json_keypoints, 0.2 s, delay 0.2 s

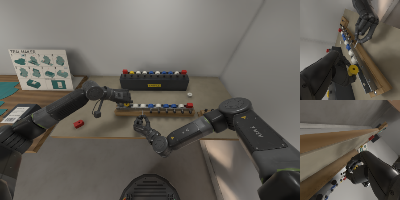R 439 43 64, 100 3 -6, -5 91 -40, 6, tips 14 35 124, 23 56 125, 6 57 125, -10 43 56, -22 42 51. L 519 140 105, 52 -1 -86, 1 100 0, 17, tips 16 -24 124, 15 -68 125, 7 -45 62, -10 -42 56, -22 -42 51. Base. Head 0 45. Camera 93 1 585, 68 0 -73, 0 -100 0
{"right": {"points": [318.8, 39.2, 71.2, 439.2, 30.6, 69.2, 437.9, 54.5, 58.6], "thumb": [14.2, 35.1, 123.7], "index": [23.4, 55.7, 124.8], "middle": [6.3, 56.9, 124.7], "ring": [-10.0, 43.3, 55.6], "little": [-22.1, 42.1, 51.1]}, "left": {"points": [456.8, 141.1, 208.0, 519.1, 158.8, 105.3, 518.6, 121.4, 105.3], "thumb": [15.8, -24.1, 124.4], "index": [14.7, -67.8, 125.1], "middle": [6.8, -45.3, 62.5], "ring": [-10.4, -41.9, 56.0], "little": [-22.1, -42.1, 50.8]}, "base": [0.0, 0.0, 0.000], "head": [-0.001, 0.783]}

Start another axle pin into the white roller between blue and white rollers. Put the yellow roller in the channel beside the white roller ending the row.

{"right": {"points": [321.6, 37.1, 71.1, 441.9, 31.3, 67.6, 440.9, 49.6, 59.6], "thumb": [16.5, 51.0, 118.2], "index": [21.5, 47.2, 121.4], "middle": [5.9, 49.4, 121.4], "ring": [-10.2, 43.6, 55.4], "little": [-21.7, 42.1, 51.3]}, "left": {"points": [457.7, 139.5, 206.2, 518.6, 151.4, 102.9, 518.8, 129.5, 102.8], "thumb": [15.8, -42.1, 119.4], "index": [18.0, -49.2, 119.2], "middle": [6.8, -44.4, 63.0], "ring": [-10.6, -42.2, 55.9], "little": [-21.7, -42.1, 50.7]}, "base": [0.0, 0.1, 0.000]}
